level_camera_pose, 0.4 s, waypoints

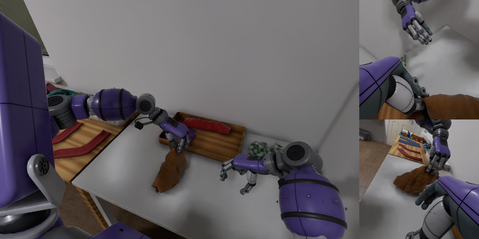R 159 542 354, -26 96 -9, -71 -13 69, 54, tips 15 12 124, 24 82 125, 6 82 125, -10 40 66. L -16 544 514, 11 99 -3, -95 11 30, 0, tips 11 -37 125, 25 -45 124, 4 -50 126, -10 -44 55. Base. Camera 1468, -2 61 79, 100 3 0
R540636338474596491429487569054t500500500i500500500m500500500r500500500 L496636378511599497405511530000t500500500i500500500m500500500r500500500 B500500500

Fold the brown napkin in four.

R538631341461591485444489583054r500500499 L493620377519598496404520520000t507475490i495508496m501511493
